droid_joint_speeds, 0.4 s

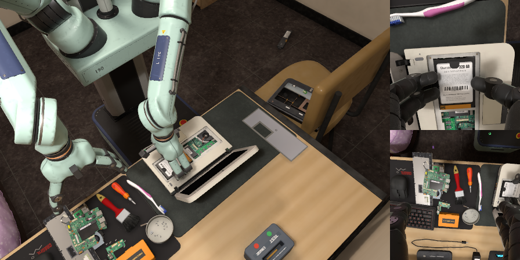R joints 12 32 -3 83 -40 72 -115, 624 -428 235, 0 0 -100, 0 100 0, 152, tips 0 -92 177, 15 90 178, -15 90 178. L joints -28 79 12 60 -53 69 34, 607 -188 34, -2 0 -100, -100 2 2, 54, tips 0 38 166, 15 -38 167, -15 -38 166. Torso joints 514. Camera 1094 -397 958, -48 31 -82, 64 77 -8

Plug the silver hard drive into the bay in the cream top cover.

[0.00, 0.00, 0.00, 0.00, 0.00, 0.00, 0.00, 0.00, 0.000, 0.000, 0.000, 0.000, 0.000, 0.000, 0.000, 0.000, 0.000, 0.00, 0.00, 0.00, 0.01, 0.00, 0.00, 0.00, 0.65, 0.000, 0.064, 0.032, 0.000, -0.048, 0.016, 0.000, -0.048, 0.018, 0.000]
